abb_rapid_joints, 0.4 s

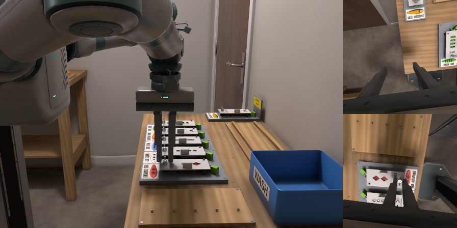R joints 115 49 -116 135 -83 74 -6, 437 -230 44, 0 0 -100, -100 5 0, 16. L joints 93 63 -73 128 104 -105 68, 449 324 135, 0 0 -100, 2 -100 0, 80. Torso joints 623. Base. Camera 427 -909 350, 4 96 -28, 100 -4 0
T_ROB_R: MoveAbsJ [114.6,49.4,-116.2,134.6,-83.4,74.1,-6.4], vmax, fine, tool0;
T_ROB_R: g_MoveTo 15.8;
T_ROB_L: MoveAbsJ [93.0,63.2,-72.7,128.1,103.8,-104.9,67.9], vmax, fine, tool0;
T_ROB_L: g_MoveTo 80.3;
Set_torso [623.4];
Set_base [0.0,0.0,0.0];

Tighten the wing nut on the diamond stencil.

T_ROB_R: MoveAbsJ [119.0,50.9,-113.3,133.8,-77.0,77.8,-9.3], vmax, fine, tool0;
T_ROB_L: MoveAbsJ [93.1,63.3,-72.6,128.1,103.8,-104.9,67.9], vmax, fine, tool0;
Set_base [0.0,0.1,0.0];
